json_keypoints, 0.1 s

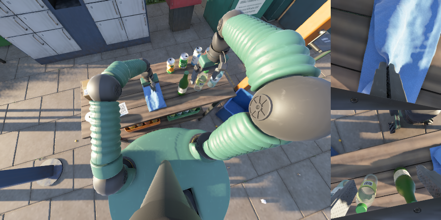R 381 -310 1118, 0 0 -100, 0 100 0, 110. L 541 -58 877, 0 -14 -99, 0 99 -14, 2. Base. Camera 87 -17 1600, 35 -10 -93, -28 -96 0
{"right": {"points": [380.9, -310.3, 1238.2, 381.1, -375.1, 1118.1, 381.1, -245.1, 1118.3]}, "left": {"points": [540.7, -42.0, 995.8, 541.1, -47.3, 875.4, 541.2, -69.5, 878.5]}, "base": [0.0, 0.0, 0.000]}

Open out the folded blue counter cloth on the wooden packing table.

{"right": {"points": [381.0, -310.3, 1238.2, 381.2, -375.1, 1118.1, 381.2, -245.1, 1118.3]}, "left": {"points": [540.9, -12.5, 1009.1, 541.3, -29.8, 889.9, 541.4, -49.3, 894.4]}, "base": [0.0, -0.1, 0.000]}
